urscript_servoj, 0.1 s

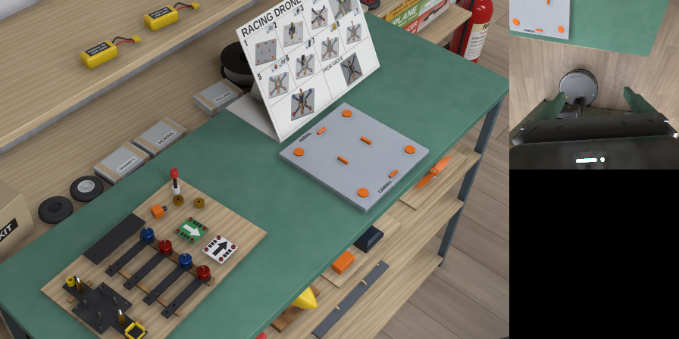R joints 27 19 78 0 83 -27, 426 -260 1184, 0 0 -100, 0 -100 0, 110. Torso joints 497. Base. Camera 381 1054 2004, 33 -60 -73, -87 -49 1
servoj([0.4651, 0.3296, 1.3605, 0.0002, 1.4521, -0.4650])
rq_move(0)
set_torso([0.497])
set_base([0.000, 0.000, 0.0000])

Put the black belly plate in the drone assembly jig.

servoj([0.4620, 0.3284, 1.3628, -0.0007, 1.4509, -0.4619])
set_base([0.012, 0.020, -0.0148])
